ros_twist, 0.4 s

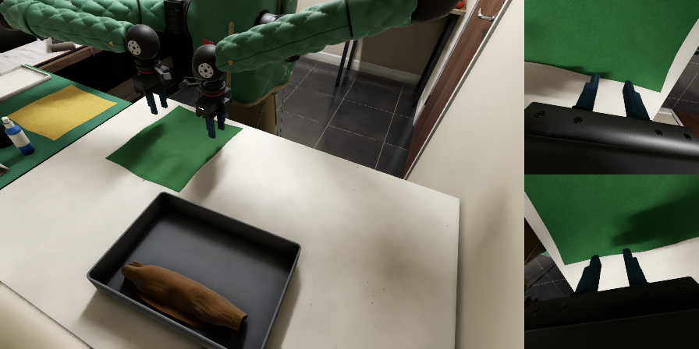R 498 -21 860, 0 0 -100, 100 -5 0, 35. L 509 206 860, 0 0 -100, -100 5 0, 38. Base. Camera 1094 620 1404, -64 -28 -72, -44 90 4

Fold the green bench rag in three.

right_twist: {linear: {x: 0.003, y: 0.001, z: -0.083}, angular: {x: 0.00, y: 0.00, z: 0.02}}
right_gripper: {position: 0.035}
left_twist: {linear: {x: 0.000, y: 0.003, z: -0.080}, angular: {x: -0.01, y: 0.00, z: 0.02}}
left_gripper: {position: 0.038}
cmd_vel: {linear: {x: 0.000, y: 0.000}, angular: {z: 0.000}}
